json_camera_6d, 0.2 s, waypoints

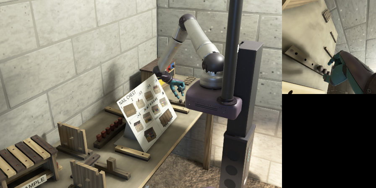R 258 11 1969, 41 91 7, 65 -35 68, 20, tips 15 22 124, 15 72 125, 7 43 74, -10 40 66, -21 39 60. Base. Camera 930, -3 -90 -43
{"arm": {"position": [0.258, 0.011, 1.969], "rotation": [-0.643, 0.230, 0.731, 0.647, -0.347, 0.679], "gripper": 0.020, "thumb": [0.015, 0.022, 0.124], "index": [0.015, 0.072, 0.125], "middle": [0.007, 0.043, 0.074], "ring": [-0.010, 0.040, 0.066], "little": [-0.021, 0.039, 0.060]}, "base": [0.000, 0.000, 0.000]}

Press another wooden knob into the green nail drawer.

{"arm": {"position": [0.259, 0.011, 1.970], "rotation": [-0.643, 0.230, 0.731, 0.647, -0.347, 0.679], "gripper": 0.020, "thumb": [0.015, 0.021, 0.124], "index": [0.015, 0.072, 0.125], "middle": [0.007, 0.043, 0.074], "ring": [-0.010, 0.040, 0.066], "little": [-0.021, 0.039, 0.060]}, "base": [0.000, 0.000, 0.000]}
